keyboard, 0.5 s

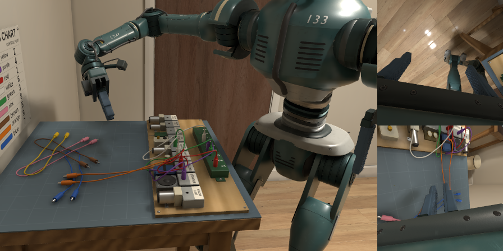R -204 315 833, 43 70 -57, 21 -69 -69, 13. L 309 217 373, 0 100 0, -72 0 69, 110. Base. Camera 444, 2 37 93, 100 -5 0

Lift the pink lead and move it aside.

R> a79 f19 s27 i14 e40 l23
